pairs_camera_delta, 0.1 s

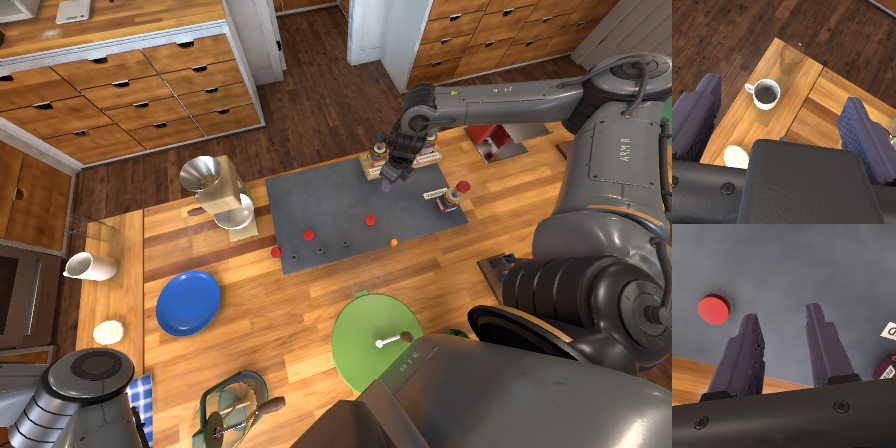R 177 -132 734, 1 36 93, 72 -65 25, 34. L -698 48 266, -45 -25 86, 77 -59 23, 94. Base. Head -39 69. Camera 1688, 0 -36 -93

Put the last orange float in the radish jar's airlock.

R: position x=-4 y=+51 z=-6 rotation rx=-0.2 ry=-0.1 rz=+0.0 | L: position x=+0 y=+0 z=+0 | base forward=+0 left=+0 turn_left=+0.0
